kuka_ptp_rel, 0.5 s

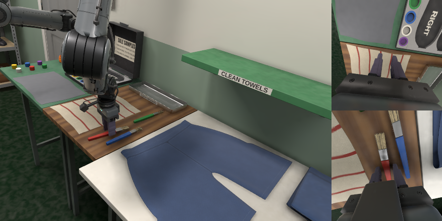R joints -31 24 -45 99 21 -57 40, 108 -145 843, 9 -2 -100, -14 -99 0, 35. L joints -33 2 7 119 -56 -83 -40, 210 229 970, 0 0 -100, 100 -2 0, 26. Torso joints 696. Base. Camera -375 -827 1426, 67 55 -49, 68 -72 12

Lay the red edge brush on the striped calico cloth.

R: PTP_REL {A1 0.58, A2 -1.33, A3 0.98, A4 -3.28, A5 -1.97, A6 2.09, A7 0.72}
R: GRIP(0.0)
L: PTP_REL {A1 0.01, A2 -0.17, A3 0.18, A4 0.07, A5 -0.11, A6 -0.09, A7 -0.13}
